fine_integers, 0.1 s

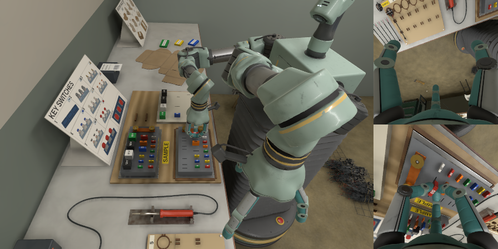R 423 -2 82, 0 0 -100, 19 98 0, 2, tips 0 -13 144, 3 5 145, -6 5 143. L 430 439 353, 0 0 -100, 0 -100 0, 142, tips 0 82 147, 71 -41 147, -71 -41 147. Base. Camera 617 605 754, -17 -69 -70, -98 21 4
42297,-242,8150,-2920,-31278,31,206,0,-1302,14433,284,524,14476,-628,514,14300,43024,43907,35304,31410,-15,-40,14210,0,8201,14657,7110,-4104,14653,-7109,-4104,14653,0,0,0

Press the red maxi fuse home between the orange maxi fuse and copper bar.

42295,-271,8145,-2910,-31276,32,4710,0,2097,11833,-3416,-1977,9674,2957,-1731,10067,43023,43919,35298,31422,-15,-39,14210,0,8202,14656,7110,-4105,14653,-7109,-4104,14653,0,13,2
